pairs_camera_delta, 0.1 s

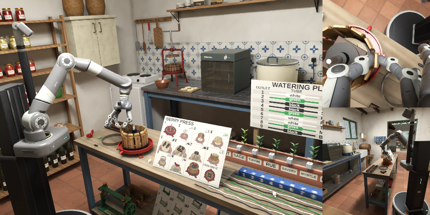R -259 121 1791, -8 99 -12, -98 -5 21, 2, tips 0 -14 175, 30 95 177, 0 10 177, -30 95 176. Base. Camera 799, -8 -95 -30

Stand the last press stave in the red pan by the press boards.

position x=+1 y=+10 z=+3 rotation rx=+0.0 ry=-0.1 rz=+0.0 grip=-2 thumb thumb_x=+0 thumb_y=+24 thumb_z=-12 index index_x=+0 index_y=+0 index_z=+0 middle middle_x=+0 middle_y=-36 middle_z=-21 | base forward=+0 left=+0 turn_left=+0.0
